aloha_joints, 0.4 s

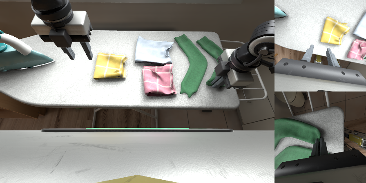R joints 82 73 -108 126 -107 71 -34, 319 -287 900, -1 0 -100, -100 0 1, 3. L joints 108 48 -112 123 95 -77 73, 360 169 1012, 0 0 -100, 0 -100 0, 43. Torso joints 475. Base. Head 0 66. Camera 100 0 1324, 41 0 -91, 0 -100 0
[1.877, 0.833, -1.949, 2.147, 1.666, -1.341, 1.266, 0.39, 1.439, 1.269, -1.888, 2.195, -1.869, 1.246, -0.590, 0.03, 0.475, 0.000, 0.000, 0.000, 0.000, 1.150]

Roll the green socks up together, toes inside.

[1.877, 0.833, -1.949, 2.147, 1.665, -1.341, 1.266, 0.39, 1.501, 1.271, -1.829, 2.181, -1.776, 1.324, -0.634, 0.00, 0.475, 0.000, 0.000, -0.001, 0.000, 1.149]
